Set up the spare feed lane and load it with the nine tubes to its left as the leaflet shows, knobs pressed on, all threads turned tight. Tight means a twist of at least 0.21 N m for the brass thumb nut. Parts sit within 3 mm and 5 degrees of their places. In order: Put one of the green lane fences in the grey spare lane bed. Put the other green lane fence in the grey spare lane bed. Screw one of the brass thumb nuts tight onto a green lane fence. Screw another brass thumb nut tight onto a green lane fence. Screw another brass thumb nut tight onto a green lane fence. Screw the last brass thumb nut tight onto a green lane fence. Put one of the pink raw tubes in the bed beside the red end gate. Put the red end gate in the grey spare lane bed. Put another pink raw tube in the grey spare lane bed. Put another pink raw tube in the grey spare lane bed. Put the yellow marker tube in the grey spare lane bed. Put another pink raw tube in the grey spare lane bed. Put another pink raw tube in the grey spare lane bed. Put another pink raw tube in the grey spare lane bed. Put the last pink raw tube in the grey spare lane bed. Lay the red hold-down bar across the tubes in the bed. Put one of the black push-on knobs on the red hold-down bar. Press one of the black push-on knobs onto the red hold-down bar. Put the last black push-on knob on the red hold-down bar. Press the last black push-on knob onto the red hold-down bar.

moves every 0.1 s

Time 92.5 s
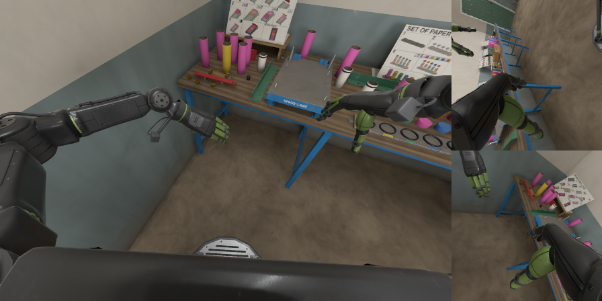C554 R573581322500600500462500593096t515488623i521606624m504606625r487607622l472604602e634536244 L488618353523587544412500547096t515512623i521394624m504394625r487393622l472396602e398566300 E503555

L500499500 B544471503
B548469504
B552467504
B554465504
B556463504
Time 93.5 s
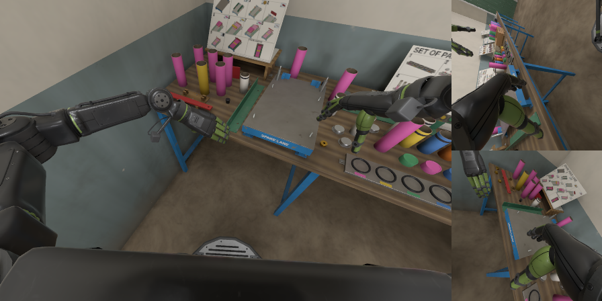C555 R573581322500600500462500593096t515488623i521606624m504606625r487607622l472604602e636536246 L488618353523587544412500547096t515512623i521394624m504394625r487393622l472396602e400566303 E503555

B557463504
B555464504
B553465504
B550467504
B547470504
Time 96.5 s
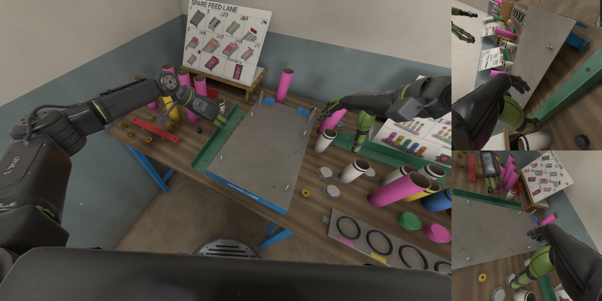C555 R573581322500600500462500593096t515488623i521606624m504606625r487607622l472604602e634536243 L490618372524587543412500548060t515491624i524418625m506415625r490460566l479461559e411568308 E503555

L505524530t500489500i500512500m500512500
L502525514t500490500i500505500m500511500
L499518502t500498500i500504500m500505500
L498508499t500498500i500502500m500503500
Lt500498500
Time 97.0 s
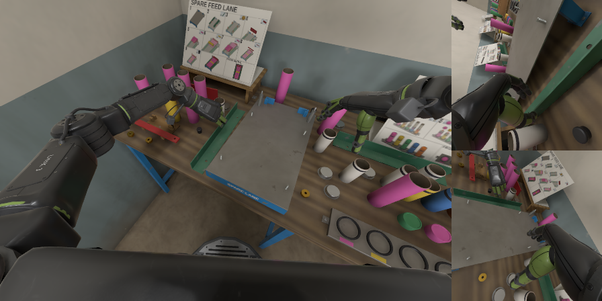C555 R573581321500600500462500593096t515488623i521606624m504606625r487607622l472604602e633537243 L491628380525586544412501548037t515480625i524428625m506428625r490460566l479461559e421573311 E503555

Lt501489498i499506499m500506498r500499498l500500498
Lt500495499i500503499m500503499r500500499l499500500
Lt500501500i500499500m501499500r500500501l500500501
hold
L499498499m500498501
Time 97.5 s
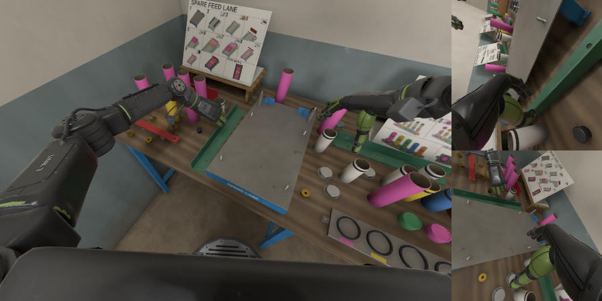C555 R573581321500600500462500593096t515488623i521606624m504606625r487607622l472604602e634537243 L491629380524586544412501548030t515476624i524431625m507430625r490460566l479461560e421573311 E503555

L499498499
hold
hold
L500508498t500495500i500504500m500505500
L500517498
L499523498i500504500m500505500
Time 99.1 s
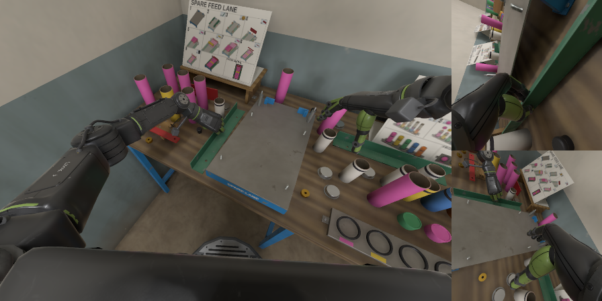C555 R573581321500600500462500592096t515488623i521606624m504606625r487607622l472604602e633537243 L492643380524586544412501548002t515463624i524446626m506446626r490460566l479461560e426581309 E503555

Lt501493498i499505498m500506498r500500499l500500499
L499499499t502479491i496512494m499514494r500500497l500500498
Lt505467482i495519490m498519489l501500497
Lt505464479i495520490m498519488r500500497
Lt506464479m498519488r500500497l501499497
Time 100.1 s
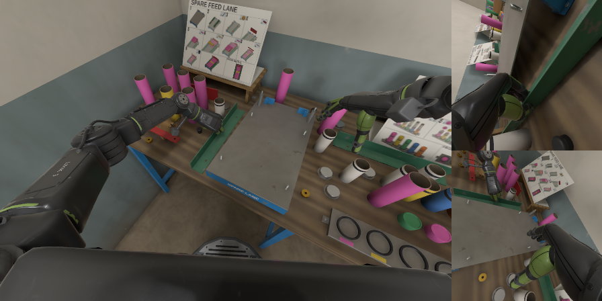C555 R573581321500600500462500593096t515488623i521606624m504606625r487607622l472604602e634537243 L492643380525586544412501548000t515460624i523448625m506448625r491462559l479460553e426581309 E503555

hold
hold
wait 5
R510498494 L499488499
R522497489 L499477499e493487504
R532496484 L500466499e490482504
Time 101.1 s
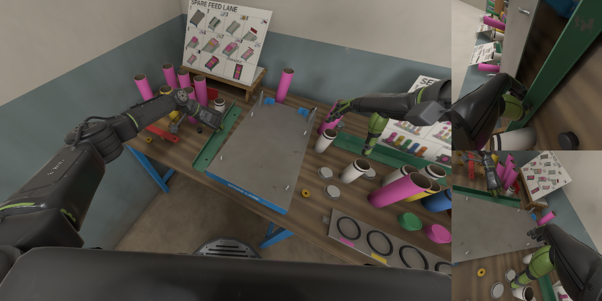C555 R580580318500600500462500593096t515488623i521606624m504606625r487607622l472604602e635542238 L492637380524586544412500548000t515460623i523448625m506447626r491463558l479460553e424579309 E503555

R537496481 L501458498500500499500e490480504
R533496483 L501450498e489476504
R524497488 L501446498
R511498494 L503444498499500499500
L506443497
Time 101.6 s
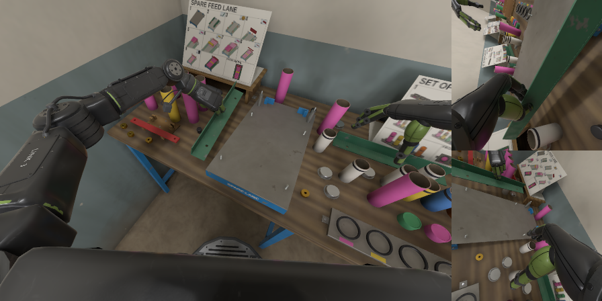C555 R592580313499600500462500593096t515488623i521606624m504606625r487607622l472604602e634559229 L493613379525586544412501548000t515460623i523448625m506447626r491463558l479460553e417566312 E503555

R499499499 L511443495499500499500e501472505
L514445492e504472506
L521448488499500499500e507474505
L528453485e512477506
R499498498 L536463481499500499500e516482506
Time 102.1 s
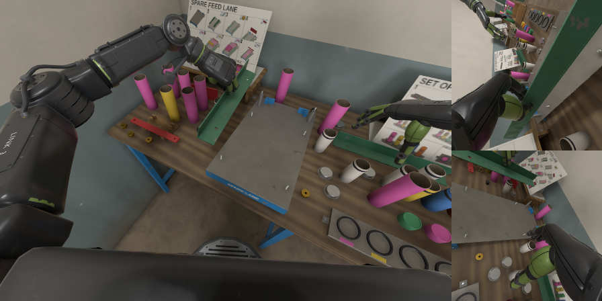C555 R593580313500600500462500593096t515488623i521606624m504606625r487607622l472604602e635559229 L503586374526587542412503548000t515460623i523448625m506447626r491463558l479460553e420552314 E503555

L541475479499500498500e519487506
L545489477e521491506
L547501476e524499506
L546511475e526504506
L545517476e526506504
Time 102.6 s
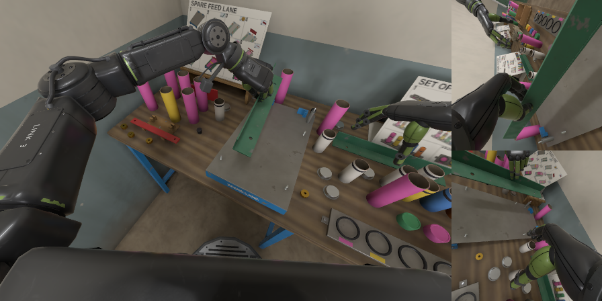C555 R592580313500600500462500593096t515488623i521606624m504606625r487607622l472604602e634560229 L528583362527587541412504548000t515460623i523448625m506447626r491463558l479460553e432549317 E503555

L543522476500500499500e528506504
L543522476e529507502
L542523476499500498500e533511502
L541525477497501497500e533515500
L536527479495501496500e531522498
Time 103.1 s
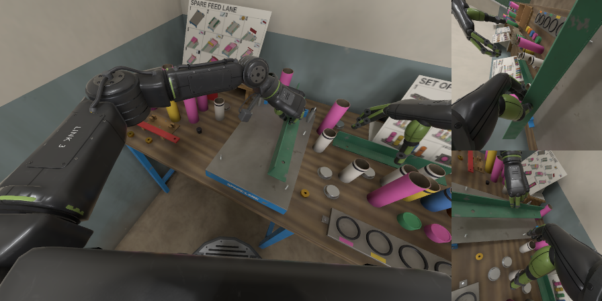C555 R592579313500600500462500593096t515488623i521606624m504606625r487607622l472604602e634559229 L552596350529588539413507548000t515460623i523448625m506447626r491463558l479460553e448553319 E503555

L529530481493502496500e527526496
L520530485493502495500
L511530489493501495500
L504524493495501496500
L499517496
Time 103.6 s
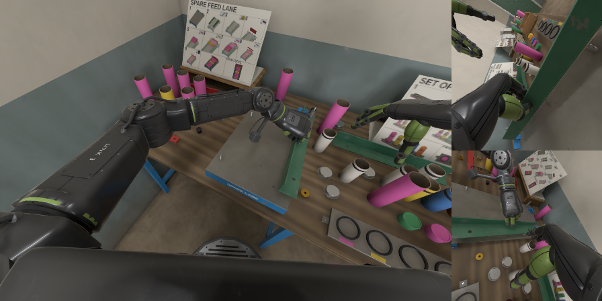C555 R592579313500600500462500593096t515488623i521606624m504606625r487607622l472604602e634559229 L563614343536589527415520548000t515460623i523448625m506447626r491463558l479460553e457568316 E503555

L498508497499500499500
hold
hold
hold
hold
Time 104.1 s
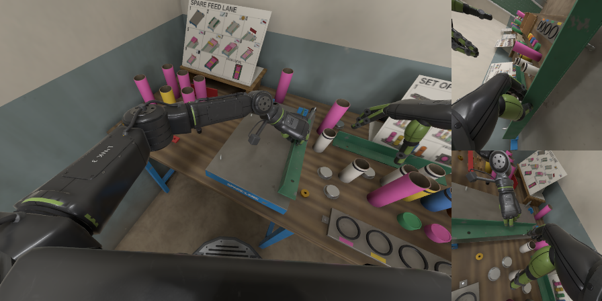C555 R592579313500600500462500593096t515488623i521606624m504606625r487607622l472604602e634559229 L563616343537589526415521548000t515460623i523448625m506447626r491463558l479460553e457570315 E503555

hold
R498498500
hold
hold
hold
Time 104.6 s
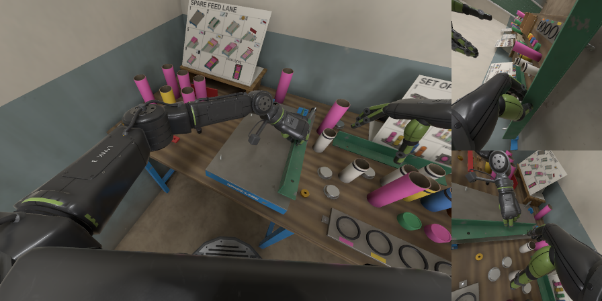C555 R592579313500600500462500593096t515488623i521606624m504606625r487607622l472604602e634559229 L563616343537589526415521548000t515460623i523448625m506447626r491463558l479460553e457570315 E503555

L498500498500501497500
L498503497500503495500
L497504496499503494500
L497503497499502495500
L497501498500501497500
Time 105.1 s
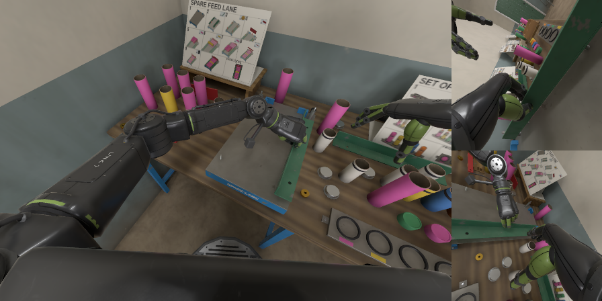C555 R592579313500600500462500593096t515488623i521606624m504606625r487607622l472604602e634559229 L563618342544586524419528551000t515460623i523448625m506447626r491463558l479460553e455576314 E503555

hold
hold
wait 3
L499497498
hold
hold
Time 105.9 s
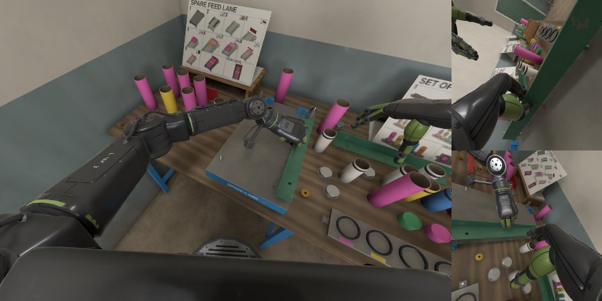C555 R592579313500600500462500593096t515488623i521606624m504606625r487607622l472604602e634559229 L563618342545586524419528551000t515460623i523448625m506447626r491463558l479460553e455577313 E503555

hold
L498498498499501499500
L498501498
L498503499
L498503499499501499500
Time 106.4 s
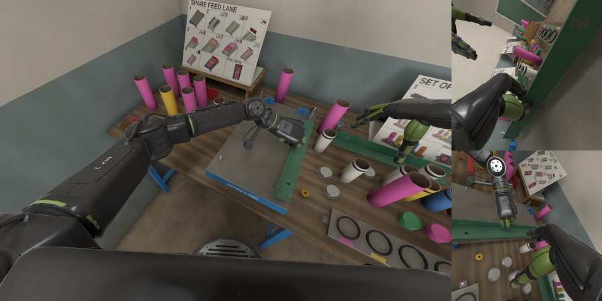C555 R592579313500600500462500593096t515488623i521606624m504606625r487607622l472604602e634559229 L563620342546586523420529552000t515460623i523448625m506447626r491463558l479460553e455578313 E503555

L498503498
L499503498500500500500
L499503499
L498503498
L498503498
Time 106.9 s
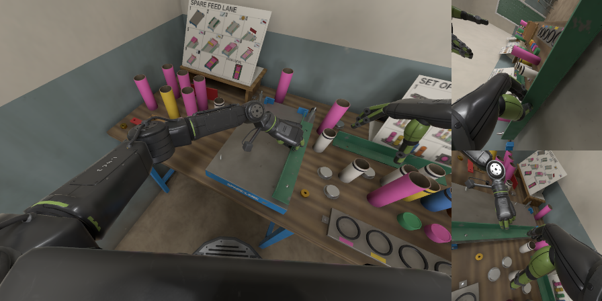C555 R592579313500600500462500593096t515488623i521606624m504606625r487607622l472604602e634559229 L562623342546586522420529552000t515460623i523448625m506447626r491463558l479460553e455580312 E503555

L498503498
L499503498e503500500
L499503498
L498502498
L498503498
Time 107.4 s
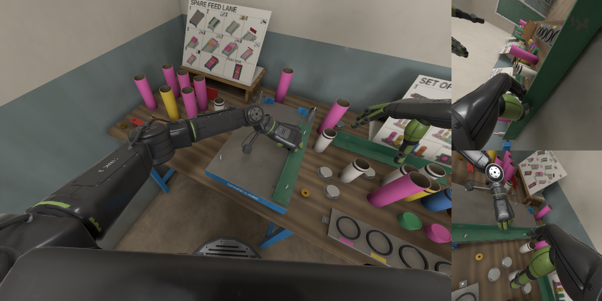C555 R592579313500600500462500593096t515488623i521606624m504606625r487607622l472604602e634558229 L562626341546586522420529552000t515460623i523448625m506447626r491463558l479460553e456581312 E503555

L498503498
L499502498
L499501499
hold
hold
L499498499
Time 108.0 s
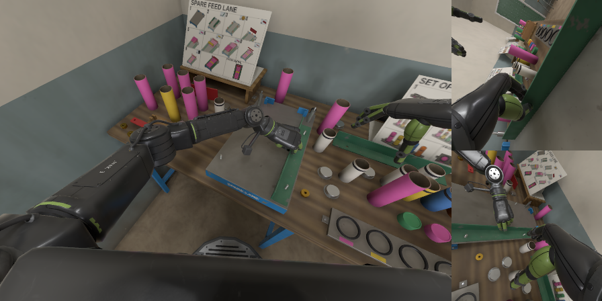C554 R592579313500600500462500593096t515488623i521606624m504606625r487607622l472604602e634558230 L563627342546586522420529552000t514460623i523448625m506447626r491463558l479460553e456582311 E503555

hold
hold
L499498499
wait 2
L499499499t503477490i497512495m499513493
Lt500496499i500502499m500502499
Lt500502500i500498500m500498500
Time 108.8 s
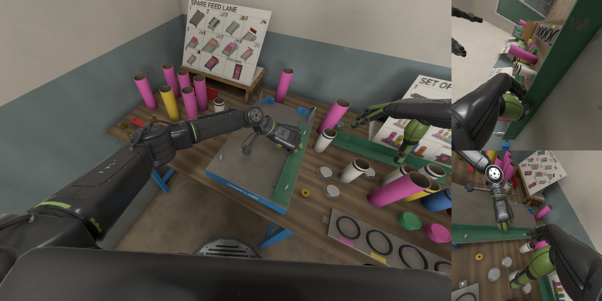C555 R592579313500600500462500593096t515488623i521606624m504606625r487607622l472604602e634558230 L563627341546586522420529552000t514461624i524446626m506446627r491463558l479460553e456582311 E503555

Lt500503500i500497500m500497500
Lt500507500i500491500m500491499r500500501l500500501
Lt501518500i500482499m500483498r500500502l500501503
L499499499t501514500i500486499m500487499r500499505l500501504
Lt501507500i500493500r500499503
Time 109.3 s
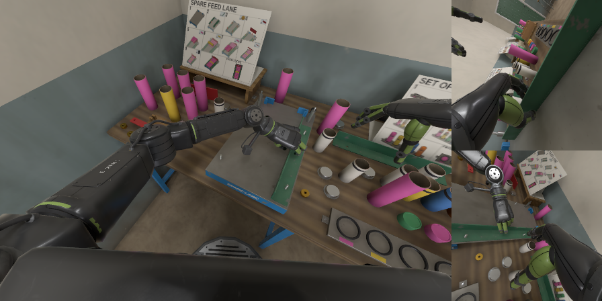C555 R592579313500600500462500593096t515488623i521606624m504606625r487607622l472604602e634558230 L563627341546586522420529552032t515477624i523430625m506429625r491462562l479461557e456582311 E503555

Lm501499500l500500503
Lr499498503
hold
Ll500500501
L499493499r500499501
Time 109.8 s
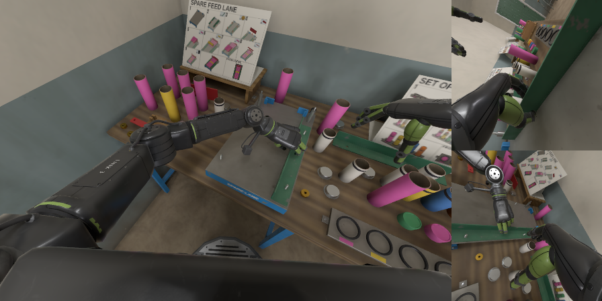C555 R592579313500600500462500593096t515488623i521606624m504606625r487607622l472604602e634558230 L563627341546586522420529552032t515477624i524429625m507429625r490460565l478461559e456582311 E503555

L500480501
L498467503499498500500
L494458505496493500500
L489455506494488499500e482470512
L484457506492485499500
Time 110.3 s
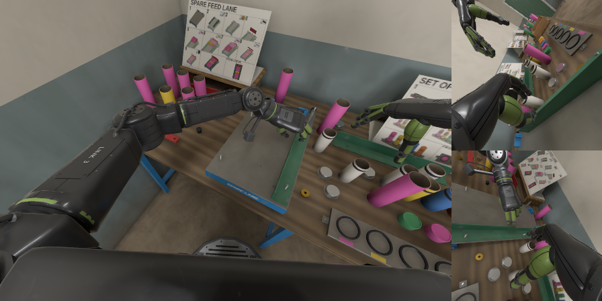C555 R592579313500600500462500593096t515488623i521606624m504606625r487607622l472604602e634558229 L560608344543587522414533539032t515477624i524429625m507429625r490460566l478461559e451572316 E503555

L481461507491484499500
L480464507491483499500
L480466507491483500500
L480468507491483500500e482461502
L480470507491483499500e482459499
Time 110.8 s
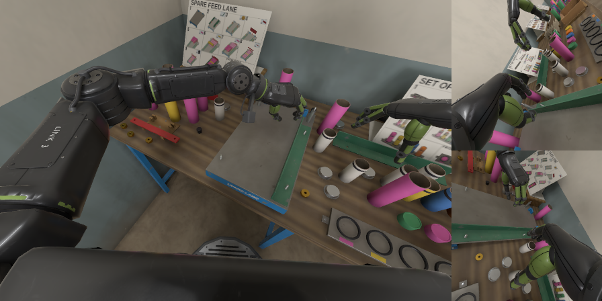C555 R592579313500600500462500593096t515488623i521606624m504606625r487607622l472604602e634559229 L549590348537591520407537505032t515477624i524429625m507429625r490460566l478461559e438553318 E503555

L479473507491483499500
L479477507491483500500
L480480507491483499500
L480484507491483499500
L480490506491483499500
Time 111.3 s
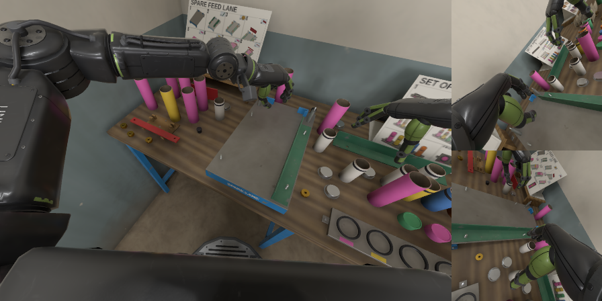C555 R592579313500600500462500593096t515488623i521606624m504606625r487607622l472604602e634558230 L538579353533593516412536469032t515477624i524429625m507429625r490460566l478461559e430534315 E503555

L481495504492482499500
L481500502493482499500
L482503500493482499500
L483505499494482498500
L484505498495482498500
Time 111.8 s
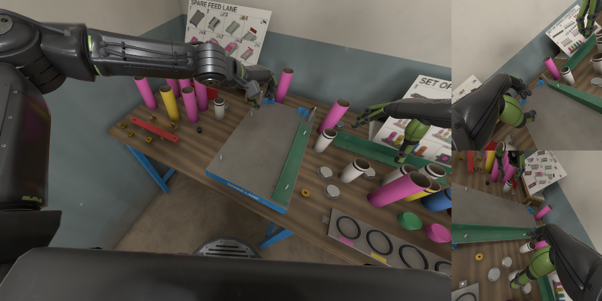C555 R592579313500600500462500593096t515488623i521606624m504606625r487607622l472604602e634558230 L529581354531594515429533438032t515477624i524429625m507429625r490460566l478461559e424530313 E503555

L486504496495482498500
L486503494495481498500
L486502492495481498500e497503500
L487501491496481498500
L487501490496482498500
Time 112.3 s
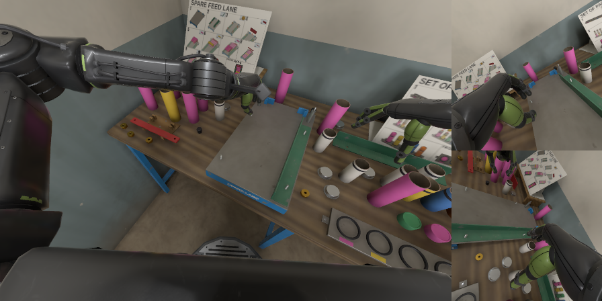C555 R592579313500600500462500593096t515488623i521606624m504606625r487607622l472604602e634559229 L522583351529594517457529415032t515477624i524429625m507429625r490460566l478461559e420534313 E503555

L487503488495482498500
L486504487495482498500
L486506485495482499500e506500502
L486509483494482499500e507498502
L487510482494484499500
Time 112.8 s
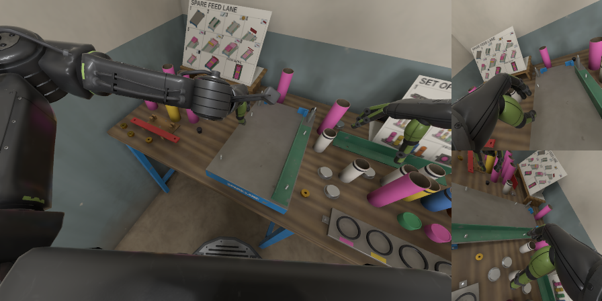C555 R592579313500600500462500593096t515488623i521606624m504606625r487607622l472604602e635559229 L515586344527595517486522403032t515477624i524429625m507429625r490460566l478461559e422535313 E503555

L489511484495487499500
L492509488497491499500
L495504494
hold
L499499499
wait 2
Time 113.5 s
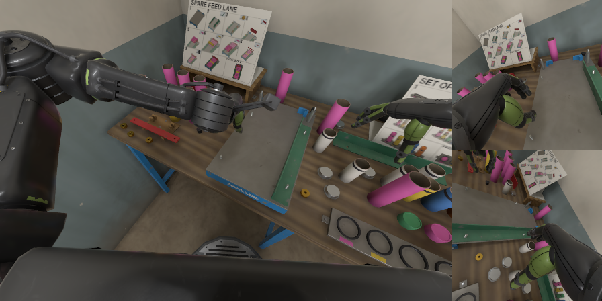C555 R592579313500600500462500593096t515488623i521606624m504606625r487607622l472604602e634558230 L512590339526595516500517401032t515477624i524429625m507429625r490460566l478461559e423536314 E503555

hold
L498500499
hold
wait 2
B499498498
B494490492
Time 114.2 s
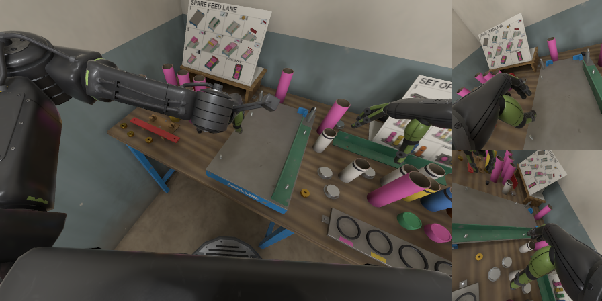C555 R592579313500600500462500593096t515488623i521606624m504606625r487607622l472604602e635559229 L512590339526595516500517401032t515477624i524429625m507429625r490460566l478461559e423536314 E503555

B487479483
B479467473
B473458466
B469453461
B468451460
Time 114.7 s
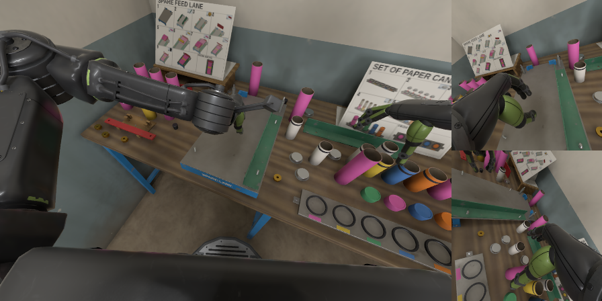C555 R593579312500600500462500593096t515488623i521606624m504606625r487607622l472604602e638560224 L513590338526595516500517401032t515477624i524429625m507429625r490460566l478461559e429536313 E503555

B470453462
B474460467
B480469473
B487479482
L496500501 B495491492
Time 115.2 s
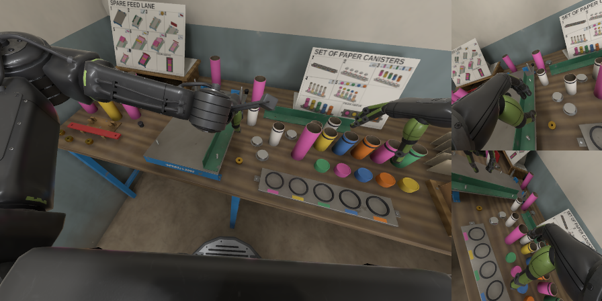C554 R591579314500600500462500592096t515488623i521606624m504606625r487607622l472604602e633558231 L510590340526595517500517401032t515477624i524429625m507429625r490460566l478461559e420536315 E503555

B502493496
B508485491
L502500502499500500500 B513473482
B517463475
B521455471
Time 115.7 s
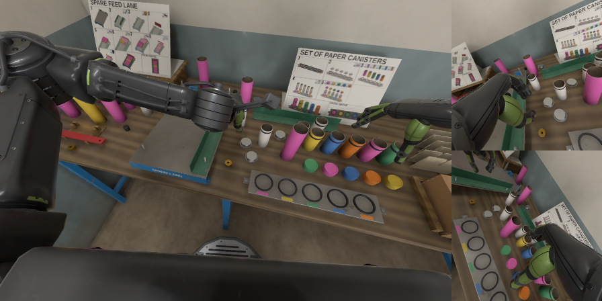C554 R594579313501600500462501593096t515488623i521606624m504606625r487607622l472604602e637559230 L513590340527595516500516401032t515477624i524429625m507429625r490460566l478461559e426536315 E503555

B523449468
B523447466
B522449467
B521454469
B519460473
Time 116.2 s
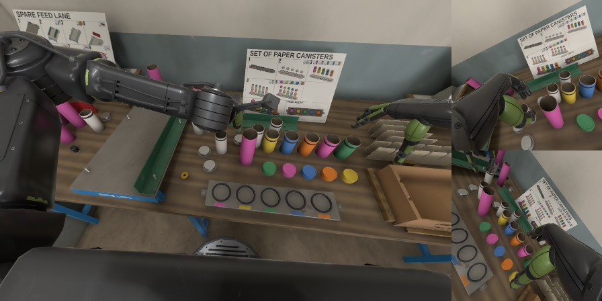C555 R592579313500600500462500593096t515488623i521606624m504606625r487607622l472604602e634559229 L511590339526595516500516401032t515477624i524429625m507429625r490460566l478461559e422536314 E503555

B515468478
B510477485
B505489493
hold
hold
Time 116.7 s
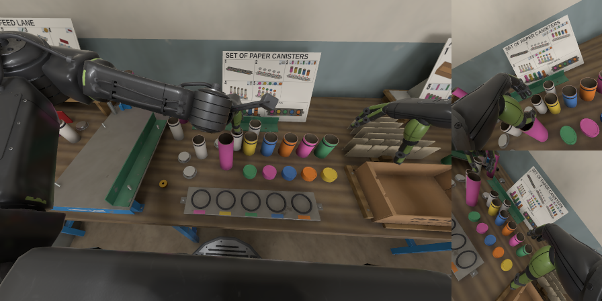C555 R591579313499600500462500593096t515488623i521606624m504606625r487607622l472604602e632558229 L510590339526595516500516401032t515477624i524429625m507429625r490460566l478461559e420536313 E503555

hold
L502500500
hold
hold
hold
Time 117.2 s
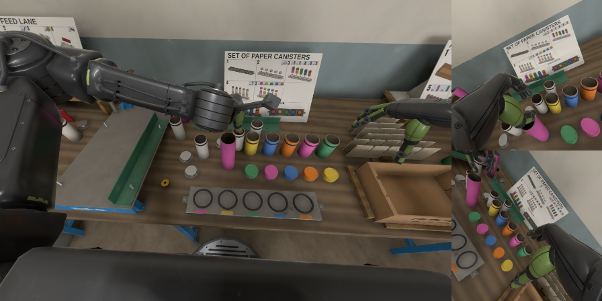C555 R593579313500600500462500593096t515488623i521606624m504606625r487607622l472604602e634559229 L512590339526595516500516401032t515477624i524429625m507429625r490460566l478461559e423536314 E503555

hold
hold
L499504510501500501500t500499500i500503500m500502500
L501509522502500503500t500496500i500505500m500505500
L502514533504501504500
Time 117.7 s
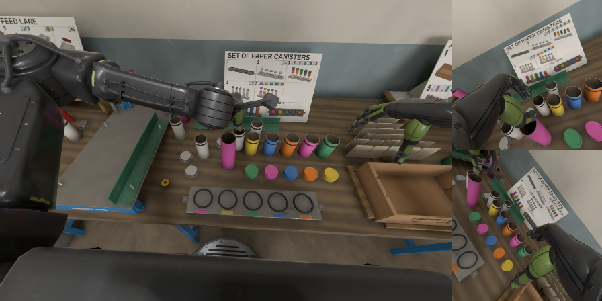C554 R592579313500600500462500593096t515488623i521606624m504606625r487607622l472604602e635558230 L512592344524596517500517402028t515475624i524432625m507431625r490460566l478461559e424538315 E503555

L501516539505501505500e510508504
L500517542506501505500t500495499i500504499m499503499e511508504
L500516543507501505500t500499500i500501500m500501500e513509504
L500517544506501505500t500495499i500503499m500503499r500500499l501500499e517512505
L501517544505500505500t500501501i500498501m500499501r500500501l501500500e520511505
